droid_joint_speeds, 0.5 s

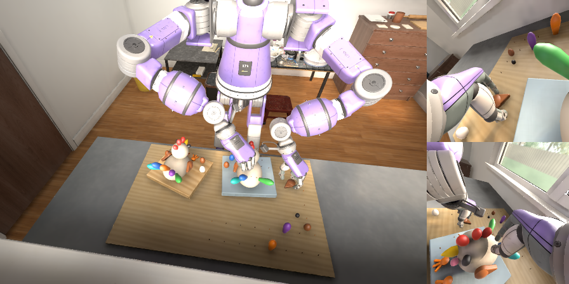R joints 103 32 -116 109 42 -29 64, 432 37 132, -7 19 -98, 70 71 9, 4, tips 15 33 125, 15 61 126, 7 44 75, -10 41 66. L joints 83 42 -112 111 31 -90 138, 404 211 23, 0 0 -100, -63 -78 0, 27, tips 15 -17 124, 15 -75 125, 6 -43 74, -10 -40 66. Torso joints 498. Base. Camera 911 -11 728, -69 -10 -72, -14 99 0

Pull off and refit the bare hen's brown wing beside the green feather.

[0.00, 0.00, 0.00, 0.00, 0.00, 0.00, 0.00, 0.96, 0.000, 0.000, 0.000, 0.000, 0.000, 0.000, 0.000, 0.000, 0.000, 0.000, 0.000, 0.000, 0.04, 0.15, -0.11, 0.12, -0.23, 0.18, -0.20, 0.72, 0.000, 0.000, 0.000, -0.002, -0.005, 0.000, 0.000, 0.000, 0.000, 0.000, 0.000, 0.000, 0.000, 0.000, 0.000, 0.000]
